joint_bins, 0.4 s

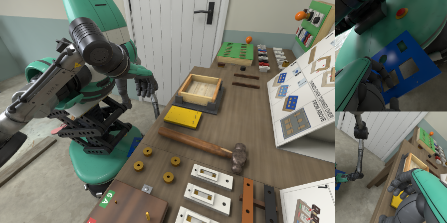R joints 122 63 -57 101 129 -96 -37, 504 -204 922, -1 5 -100, 1 100 5, 47, tips 15 16 124, 21 77 125, 4 77 125, -13 77 121, -27 80 109. L joints 49 25 -72 74 69 -76 -123, 318 86 260, -1 -2 -100, 95 30 -1, 13, tips 17 -23 108, 20 -56 109, 6 -45 62, -10 -43 56, -22 -42 51. Torso joints 24. Base. Camera 751 -530 1185, -31 72 -62, 92 39 -2

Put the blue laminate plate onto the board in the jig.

127 126 127 124 126 128 126 125 128 128 128 128 128 128 128 128 128 128 128 128 128 128 128 129 126 128 124 129 127 126 0 128 128 128 128 128 128 128 128 128 128 128 128 128 128 128 128 60 128 128
